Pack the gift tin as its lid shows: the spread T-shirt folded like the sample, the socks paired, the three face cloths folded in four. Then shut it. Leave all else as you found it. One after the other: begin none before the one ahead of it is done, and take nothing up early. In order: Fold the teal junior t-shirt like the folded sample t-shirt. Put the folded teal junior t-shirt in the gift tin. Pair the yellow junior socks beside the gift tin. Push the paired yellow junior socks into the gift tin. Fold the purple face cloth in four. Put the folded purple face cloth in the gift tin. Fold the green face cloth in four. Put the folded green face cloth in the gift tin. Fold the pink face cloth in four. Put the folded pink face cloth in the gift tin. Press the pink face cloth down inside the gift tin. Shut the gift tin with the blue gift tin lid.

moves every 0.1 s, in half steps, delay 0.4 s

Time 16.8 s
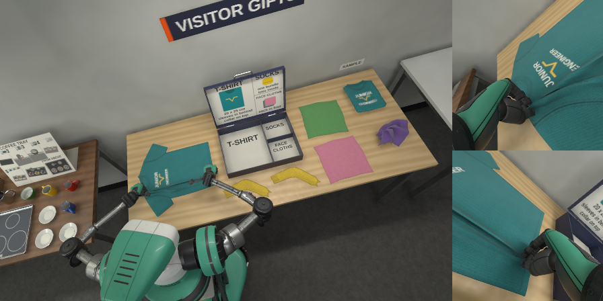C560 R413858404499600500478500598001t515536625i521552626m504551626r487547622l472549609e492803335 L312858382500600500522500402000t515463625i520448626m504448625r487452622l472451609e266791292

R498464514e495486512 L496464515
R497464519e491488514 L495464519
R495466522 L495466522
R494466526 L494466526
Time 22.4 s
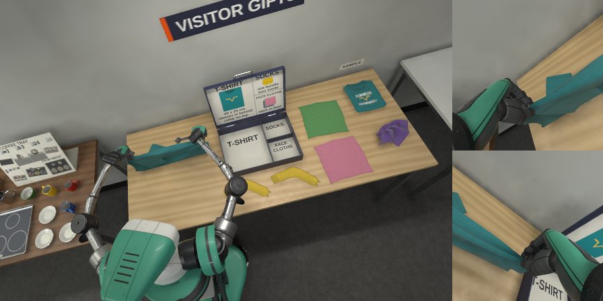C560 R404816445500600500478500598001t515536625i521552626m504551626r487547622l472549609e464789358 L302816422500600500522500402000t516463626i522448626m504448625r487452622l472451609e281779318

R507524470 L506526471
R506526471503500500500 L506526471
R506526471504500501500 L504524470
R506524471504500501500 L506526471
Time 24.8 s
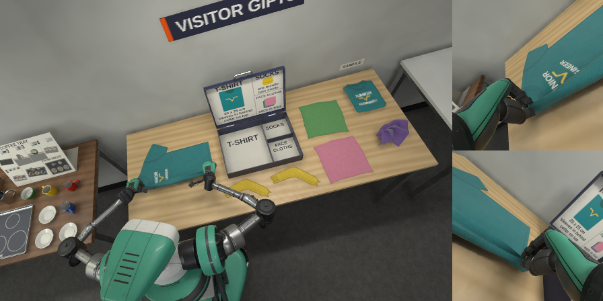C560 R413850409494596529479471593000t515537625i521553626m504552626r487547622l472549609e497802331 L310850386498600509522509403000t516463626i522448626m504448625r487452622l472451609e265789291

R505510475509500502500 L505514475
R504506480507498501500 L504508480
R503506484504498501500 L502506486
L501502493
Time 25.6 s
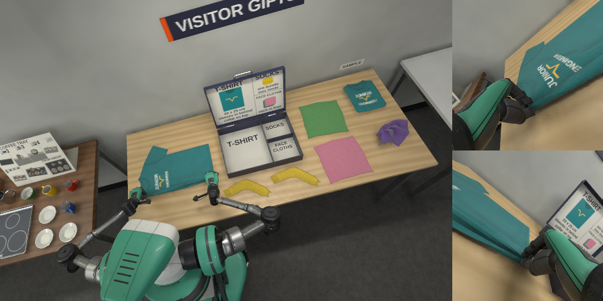C560 R415855399490591541480458589000t515537625i521553626m504552626r487547622l472549609e502802323 L312855377497599514522514403000t516463626i522448626m504448625r487452622l472451609e264791284

hold
Rt503530486i499482492m500493495r500502500l500502500 L501498498t503468485i497517492m500507496r500499500l500498500
R501498496t501514494i500496497m500502498r500507500l499509501 L501498496t501485493i498503498m500498498r499490501l499491501
R502498494t500494499i501510499m500511499r499517500l499519501 L501498493t499505498i499488499m500487500r500486500l499481501
R502496494503502500500t500486500i501515499m500514500r500518500l500520500 L501498493t499513499i499484499m500489499r500484500l500480500
R502496494t500484501i501516499m500515500r501512499l501513499 L501498493t499516500i499484499m500486500r501491499
R499496494500500500500i500509500m500508501r501508500l501506499 L504498493t500510501i499491500m500493500r500492499l501494499
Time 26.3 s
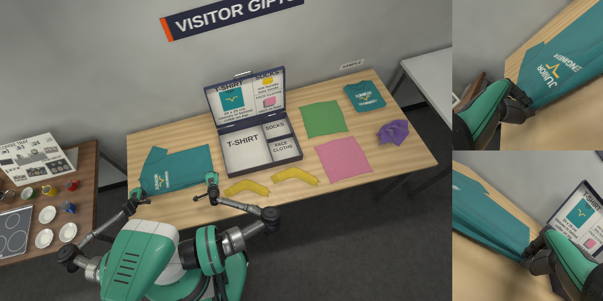C560 R414855399490591541480458589001t515537625i520553626m504553626r487548622l472550609e502802323 L313855377497599514522514403001t516463625i523448626m504447626r487451622l472450609e264791284

R501496496t500497500i500502500m500503500r500504500 L504498493i499497500r500495499
R502496494 L502496494r500496500
R501496493t500501500m500499500 L501496493t500499500i500501500
R499496494 L501498493
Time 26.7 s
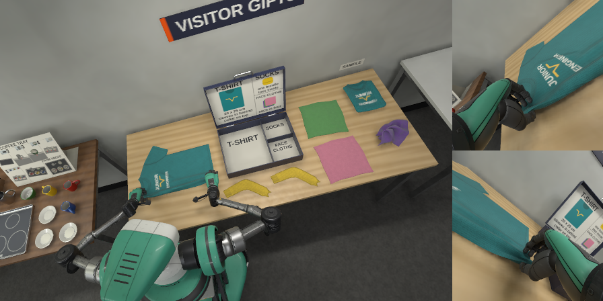C560 R415854398491590542481457588030t515525624i521570625m504569625r488566622l472571609e502802323 L313855375497599514522514403028t515475624i521431625m504432625r488435622l472429610e263790283

R501498496 L501498496
hold
hold
hold
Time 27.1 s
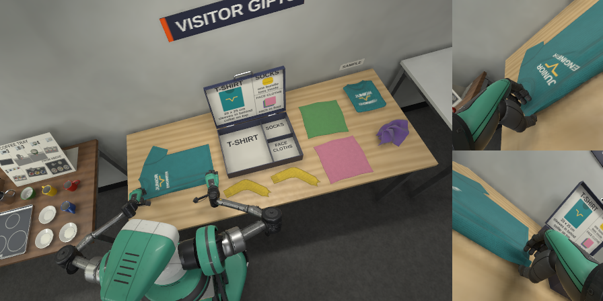C560 R415854397491591541480458588031t515524624i521570625m504570625r488570622l472572609e503801322 L313855374497599514522514403030t515476624i521430625m504431625r488430622l472428609e263790282

R499490494497500500500t500497500i500503500m500503500r500503500l500503500 L501490496t500503500i500497500m500497500r500497500l500497500
R501480490494500498500 L502480491497500500500
R502466488491500498500t500498500 L501466490
R503458490488500498500 L502456491496500499500
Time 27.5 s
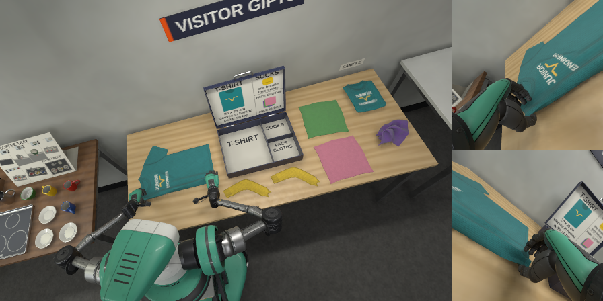C560 R415854396491591541480458588031t515524624i521570625m504569626r488570622l472572609e503801322 L313854373497599513522514403030t515476624i521431625m504431625r488430622l472428609e263790282

R501452496484500497500 L501448498494500498500
R499446504481500495500e496476520 L498444506491500498500
R496442517478500495500 L496442515490500499500
R494442526477500496500 L495442522490500499500e502478523
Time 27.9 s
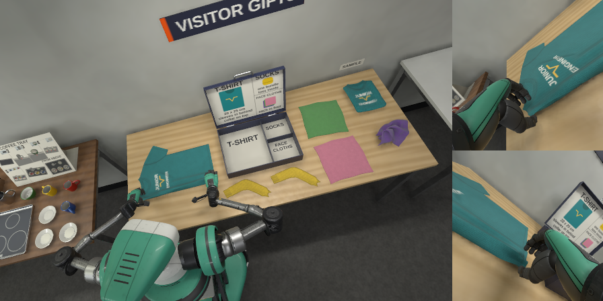C560 R416848394492593536480463591036t515521624i521572625m504572626r487572622l472575609e504797322 L313848372498599512522512403035t515478624i521428625m504428625r488427622l472426609e262788280

R493446533477500496500 L494444529491500498500
R491448536477500496500 L493448533491500498500
R489454538480500496500 L493456536493500499500
R489460541484500497500 L491462539496500499500
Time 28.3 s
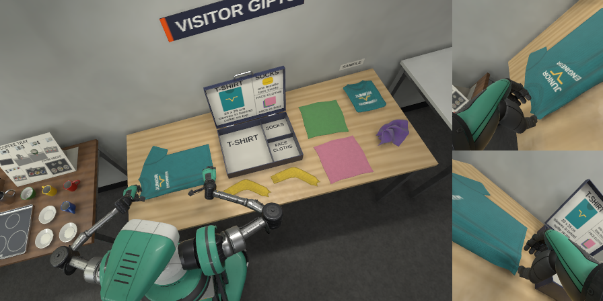C560 R415836397495598522479478595036t515521624i521573625m504572626r487573622l472575609e502794327 L313836374499600505522506403036t515479624i521428625m504428625r488427622l472426609e262784283

R490466546488500498500 L491466545
R489470548491500498500 L490470546
R490476546494500498500 L490476546
R491482542496500499500 L491482542
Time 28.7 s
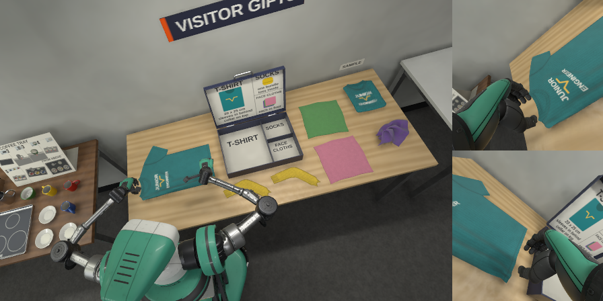C560 R413827404498600507478493597036t515521624i521573625m504572626r487573622l472575609e495794336 L311826382500600500522500402036t515479624i521428625m504428625r488427622l472426609e264781290

R493488533496500499500 L494488532
R495492522 L495492522
R497494510 L495496512
hold
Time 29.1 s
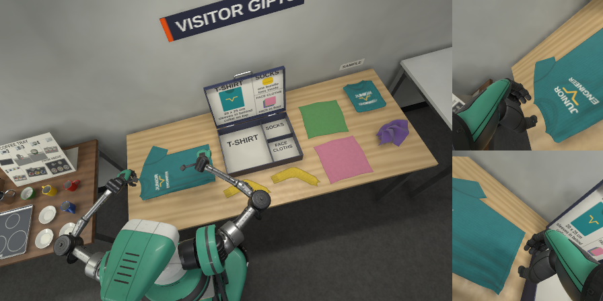C560 R411822414500600501478499598036t515521624i521573625m504572626r487573622l472575609e488794344 L309821391500600500522500402036t515479624i521428625m504428625r488427622l472426609e267781297

hold
R500500500
Rt500498500i500502500m500502500r500503500l501502500 L500500500t500503500i500497500m500497500r500497500l500497500
R498504509t500495500i500505500m500505500r500505500l501505500 L498502509t500505500i500495500m500495500r500495500l500495500
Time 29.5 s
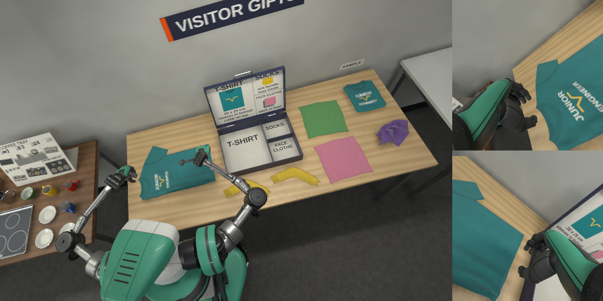C560 R410820417500600500478500598036t515521624i521573625m504572626r487573622l472575609e485794346 L308821395500600500522500402036t515479624i521428625m504428625r488427622l472426609e268780299

R496508520l500505500 L497506519
R493514530 L494514532
R491518539 L491520539
R490524544 L491524545
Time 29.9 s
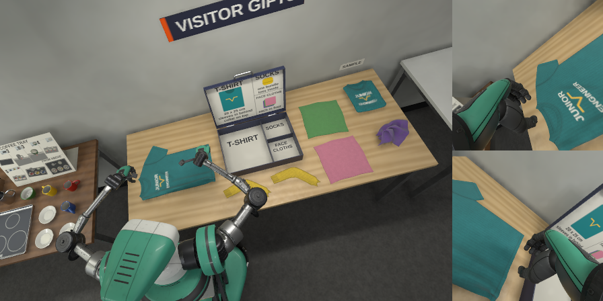C560 R410821418500600500478500598040t515520624i521575625m504574626r487575622l473577609e485795346 L308821395500600500522500402041t515481624i521425625m504425625r487425622l472423609e268781299

R490528546e473502517 L490528546
R491530545 L491530545
R491532542 L491532542
R492534538 L492534538
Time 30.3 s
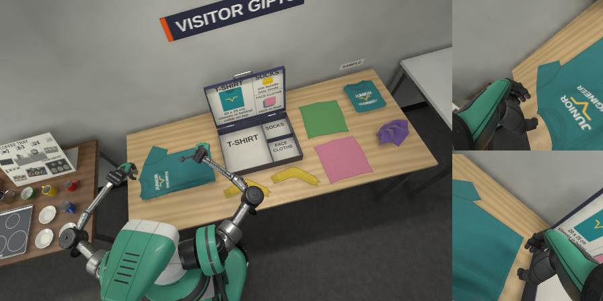C560 R408825425500600500478500598046t515517624i521577625m504577626r487577622l472580609e480796349 L307825403500600500522500402045t515483624i521423625m504423625r487423622l472421609e271782304

R493536533 L493536533
R493538530 L496538530
R494542526 L495540527
R495546525 L495546525
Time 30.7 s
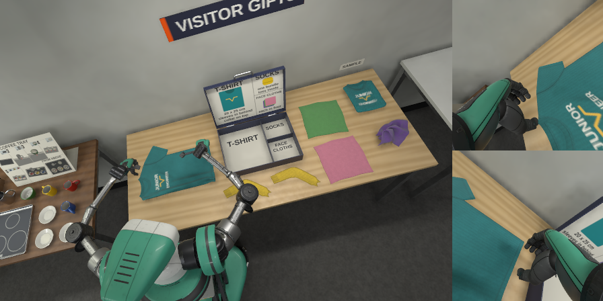C560 R406832434500600500478500598046t515517624i521577625m504577626r487577622l472580609e474797352 L305832412500600500522500402045t515483624i521423625m504423625r487423622l472421609e275785310

R496550523 L496550523
R496552520 L496550520
R497552516 L497552516
R498546509 L498546509
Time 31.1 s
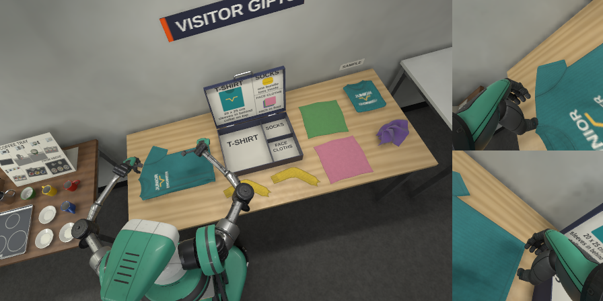C560 R405841440500600500478500597046t515517624i521577625m504577626r487577622l472580609e469800354 L304841418500600500522500402045t515483624i521423625m504423625r487423622l472421609e279788314

R499538504 L499538504
R499526502 L500526503
R500520500 L500518500
L500510500
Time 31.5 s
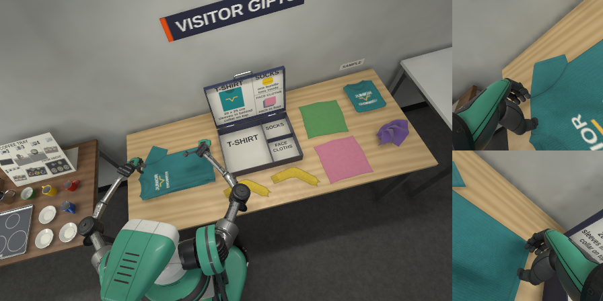C560 R404852444500600500478500598046t515517624i521577625m504577626r487577622l472580609e465804354 L303852421500600500522500402045t515483624i521423625m504423625r487423622l472421609e283792317

hold
hold
hold
hold
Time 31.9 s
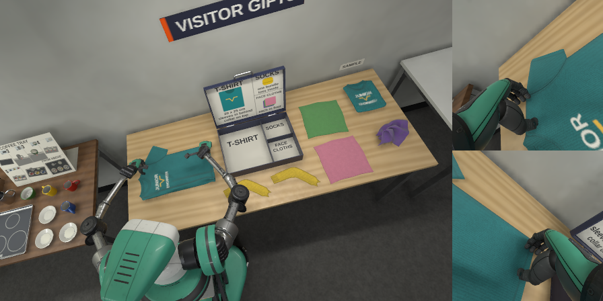C560 R404856444500600500478500597046t515517624i521577625m504577626r487577622l472580609e464805353 L303856422500600500522500402045t515483624i521423625m504423625r487423622l472421609e284794317

hold
R500500500 L498498499
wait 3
R501504498 L500504500
R501508498 L500508500
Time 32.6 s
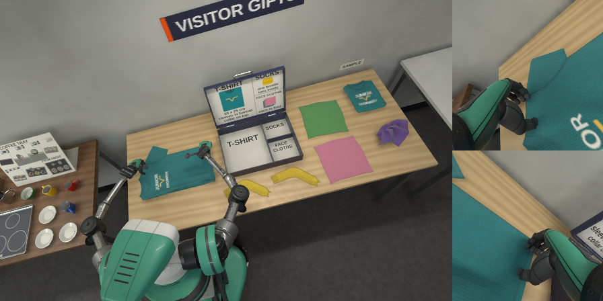C560 R404856444500600500478500598046t515517624i521577625m504577626r487577622l472580609e464805353 L303856422500600500522500402045t515483624i521423625m504423625r487423622l472421609e283794317

R500510500 L501510498
R500508500 L500508500
L500506500
hold
R500504500
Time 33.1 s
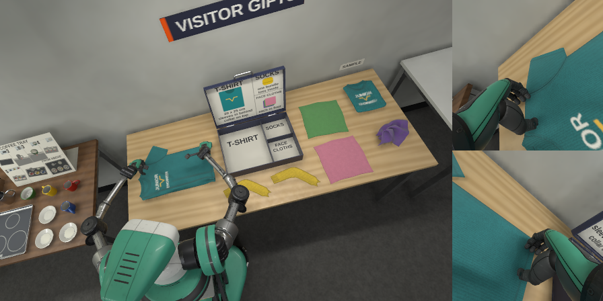C560 R404858444500600500478500598046t515517624i521577625m504577626r487577622l472580609e464806353 L303857422500600500522500402045t515483624i521423625m504423625r487423622l472421609e284794317

hold
Rt501500500
hold
Rm500501500 Lt500501500
L502502501
Rm501501500
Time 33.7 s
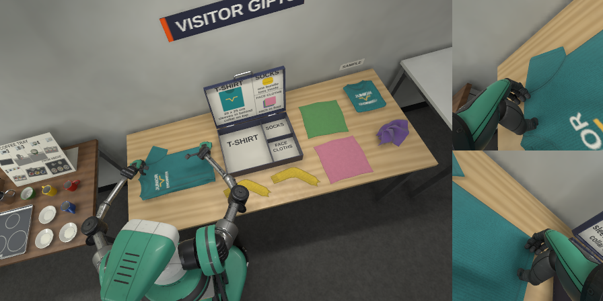C560 R404858444500600501478499597046t515516624i521577625m504577625r487577622l472580609e463806353 L303858422500600500522500402046t515484624i521423625m504423625r487423622l472421609e284795317

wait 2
R500504497t500505500i500495500m500495500r500495500l500495500 L500502497t501495500i500504500m500504500r500505500l500504500
R501504496 L501502496
R502504494r500495500l500495500 L501502496i500504500m500504500r500505500l500504500
R502504494t500504500i500495500m499495500r500494500l500495500e508494499 L501502496t500496500i500504500m500504500r500505500l501505500
R502504494t500504500r500494500l500495500 L499502494t500496500i500504500m500504500r500505500
R502504494t500504500i500495500m500495500r500494500l500495500 L499502494t500496500i500504500m500504500r500505500l500505500
R502504494t500504500i500495500m500495500r500494500l500495500 L499502494t500496500i500504500m500504500r500505500l500505500
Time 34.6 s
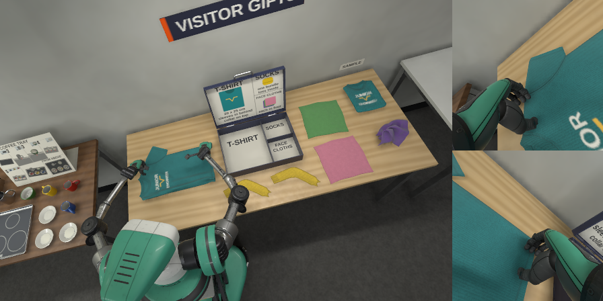C560 R404858444500600501478499597039t515519624i521573625m505573625r487573622l472576609e464806353 L303858421500600500522500402039t515480624i521426625m504426625r488427622l472424609e284795317

R502504494t500504500i500495500m500495500r500494500l500495500 L501502496t500496500i500504500m500504500r500505500l500505500
R502504494t500504500i500495500m500495500r500494500l501495500 L502502494t500496500i500504500m500504500r500505500l500505500
R502504494t500505500i500495500m500495500r500494500l501495500 L502502494t500496500i500504500m500504500r500505500l500505500
R502504494t500505500i500495500m500495500r500494500l500495500 L501502496t500496500i500504500m500504500r500505500l500506500
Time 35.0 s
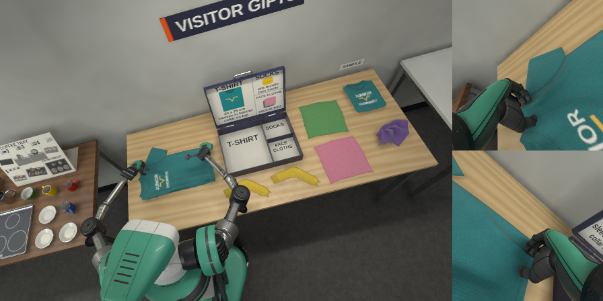C560 R404858442500600501478499597030t515524624i521569625m504568625r487566622l472570609e466805353 L303858420500600500522501402031t515476624i521431625m504431625r488433622l472430609e283795316

R502504494t500505500i500495500m500495500r500494500l500495500 L499502494t500496500i500505500m500504500r500505500l500506500
R502504494t500505500i500495500m500495500r500494500l500495500 L499502494t500496500i500505500m500504500r500505500l500506500
R502504494t500505500i500494500m500495500r500494499l500495500 L499502494t500496500i500505500m500504500r500505500l500506500
R502504494t500506500i500494500m500495500r500494499l500495500 L502502494t500496500i500505500m500504500r500506500l500506500
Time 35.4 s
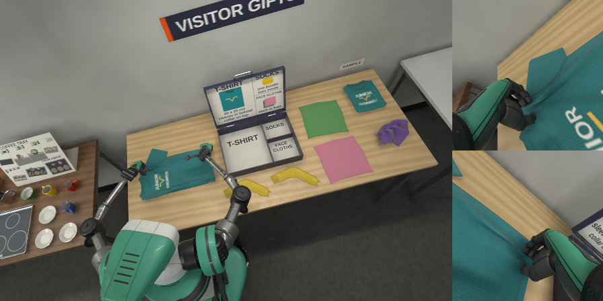C560 R405858441500600501478499597019t515528624i521563625m504561625r487558622l473563609e467805352 L303858419500600501522501402021t515472624i521435625m504436625r488439622l472436609e282795315

R502504494t500506500i500494500m500495500r500495500l500495500 L502502494t500495500i500505500m500505500r500506500l500506500
Rt500506500i500493500m500495500l500495500 Lt500495500i500506500m500505500r500506500l501506500
Rt500507499i500492498m500494499l500495500 Lt500495500i500506500m500505500r500505500
R501506498t500508499m500494499 Lt500495500i500507499m500505500
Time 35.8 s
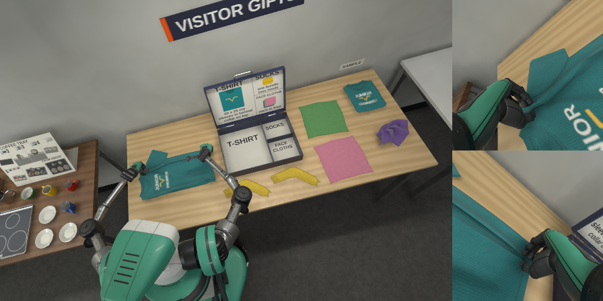C560 R405858440500600501478499597008t515533625i521557626m504556625r487551622l472557609e468806352 L304858418500600501522501402011t515467624i521441626m504441625r487446622l472444610e281795314

Rt500510498i499494498m500497499 Lt500493499i500508498m500506499
Rt502523492i499490496m501494497 Lt500497499m500506499
Rt503534485i498484493m501491495 Li500503499m500507499
Rt504537482i497482491m501490494 Lt501483495i499509497m500505498
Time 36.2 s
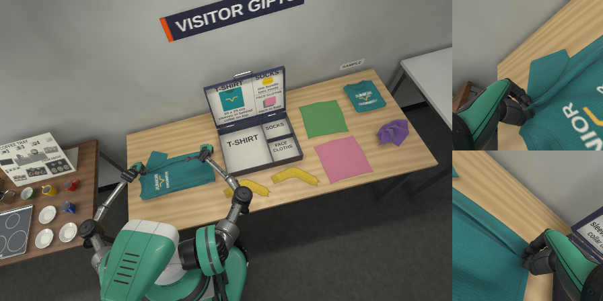C560 R405857440500600501478499598000t515536626i521550626m504551626r487547622l472550609e468806352 L304858417500600501522501402003t515464625i521446626m504446626r487453622l473451610e281795314

Rt504532484m501491495 Lt502471489i498515494m501506496
Lt504463483i498520491m501509494
Rt507527486 Lt504464483
hold
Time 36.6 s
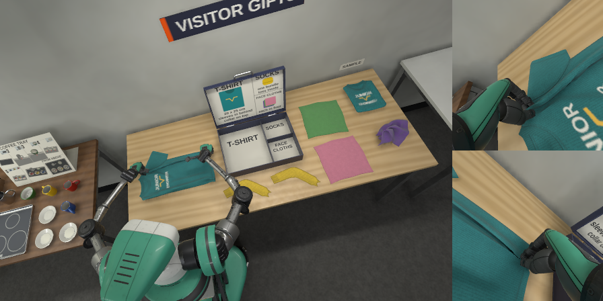C560 R405857440500600501478499598000t513544624i521545624m504548625r487547622l472549609e468806351 L304858417500600501522501402002t515466626i521447626m504449627r487453622l473451610e281795314

hold
hold
R501502498 L499500502
R501498498 L497494500
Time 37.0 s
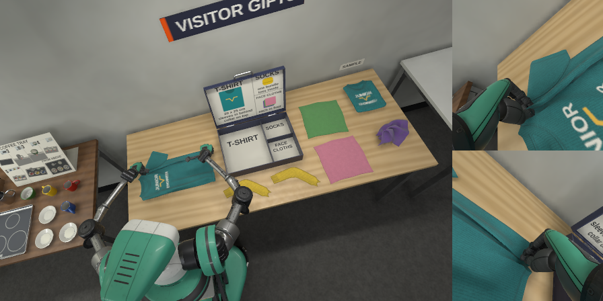C560 R405858440500600501478499598000t513548622i522545624m503548625r487547622l472549609e468806351 L304858417500600501522501402001t515463625i520448626m503447626r487453622l473451610e281795314

R501492498 L498488499
R501486498 L500484497
R501482496 L501480496
R501480493 L499478494
R502480491 L501480493
R502482491 L503482490
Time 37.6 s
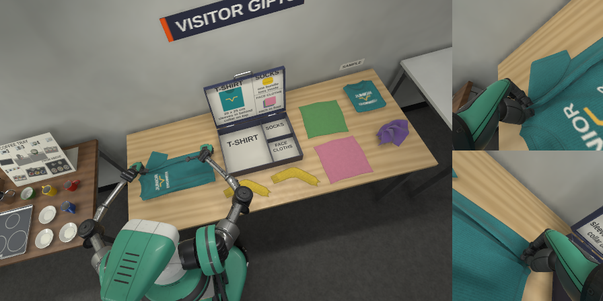C560 R405857439500600500478500598000t513548622i522546624m503549625r487547622l472549609e469805351 L304857417500600500522500402001t515463625i520447626m503447626r487453622l473451610e280794314

R503484490 L503484490
R503488490 L501486490
R502490491t503504499i499500500m501499499r500504500l500502500 L502490491
R499494494l500504500 L502494494
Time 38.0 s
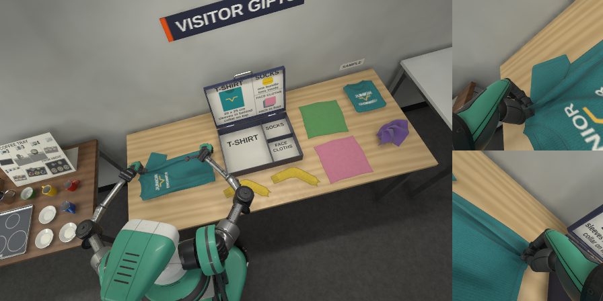C560 R406853438500600500478500598000t513548622i522546624m503549625r487547622l472549609e471804351 L304853416500600500522501402001t515463625i520447626m503447626r487453622l473451610e279792312

R500496497t503506498i498498499
Rt503505498
Rt502502499i500498499m500499499
Rt502498500i501500500m500499500
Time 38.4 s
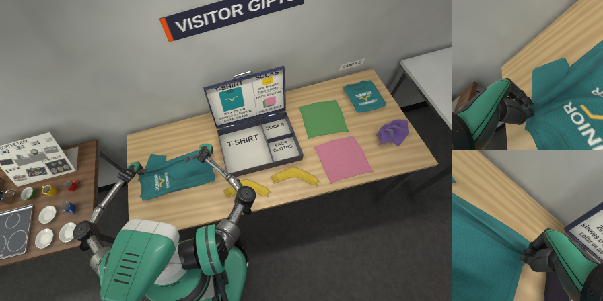C560 R406850436500600500478500598000t513547623i522548625m503550625r487549622l472550609e472804350 L304850414500600501522501402001t515463625i520447626m503447626r487453622l473451610e277792311

Rt502497500i501501500m500500499
Rt501498500m500499500
hold
Rt501499500m499500500
hold
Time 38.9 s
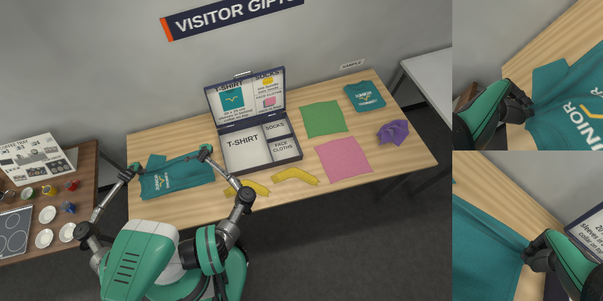C560 R406850436500600500478500598000t513546623i522550625m503551626r487551622l472553609e472804350 L304850414500600500522500402001t515463625i520447626m503447626r487453622l473451610e277791311

Rm500501500
Rt501499500
Ri501501501
hold
Rt500498500
R499500502t500493501i501504501m499505501r500506501l499505501
R496500505t499478502i501518502m498519502r500514501l498514502
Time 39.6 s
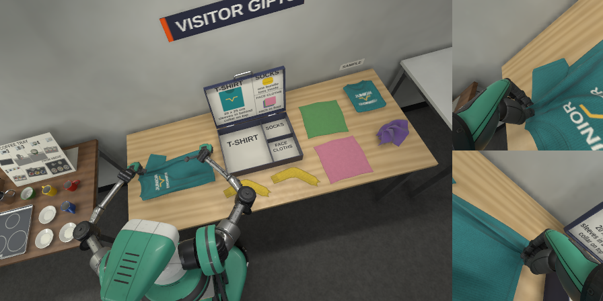C560 R406850436500600500478500598000t513546622i523551626m503551626r487551622l472553609e472804350 L304850414500600500522500402001t515463625i520447626m503447626r487453622l473451610e277792311

R495500506t500468502i501531502m499529501r500525501l499524501
R496500507t501473501i499528500m500522500r500525499l501524499
R498500506i499518498m502512498
R496500505i498507497m502506498r500508499l502509498
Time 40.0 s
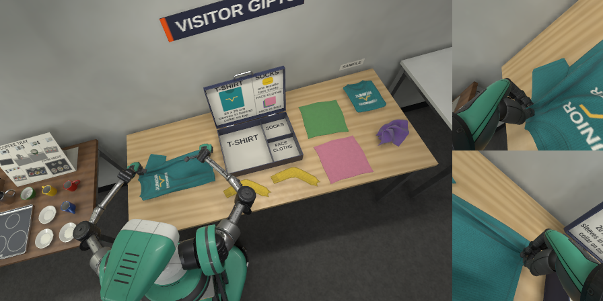C560 R406850436500600500478500598005t513537623i524555627m502558627r487557623l471559611e472804351 L304850414500600500522500402001t515463625i520447626m503447626r487453622l473451610e277792311

R496500505i499503498
R496502505t501500500i499501499m501502500
R498502506i499500499
R497502503t501501500i499499499m501499500
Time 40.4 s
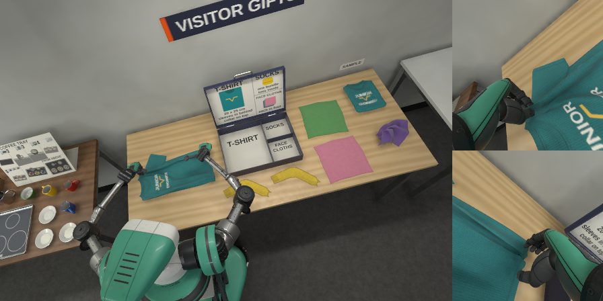C560 R405850438500600500478500598056t514511624i523582627m503581626r487582622l472583609e470804351 L304850414500600500522500402001t515463625i520447626m503447626r487453622l473451610e277792311

R497502503
R497504503
R497504503
R497504503
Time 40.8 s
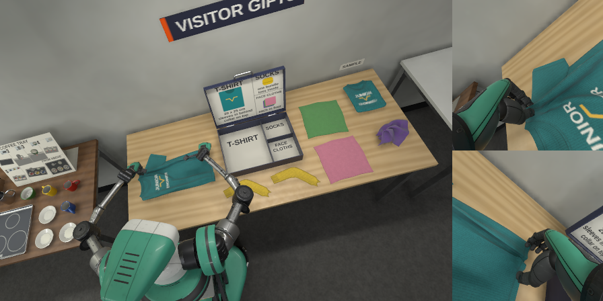C560 R404851439500600500478500598057t515511624i521582626m504583626r487582622l473585609e469804352 L304850414500600500522500402001t515463625i520447626m503447626r487453622l473451610e277792311

R497504503
R499504502
R499506502
R499508502
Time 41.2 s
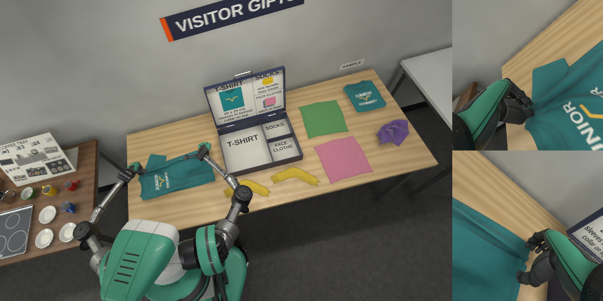C560 R404852440500600500478500598056t515511624i521582625m504582625r487582622l473585609e468804352 L304850414500600500522500402001t515463625i520447626m503447626r487453622l473451610e277792311

R499508502
R499506502
hold
R498500499
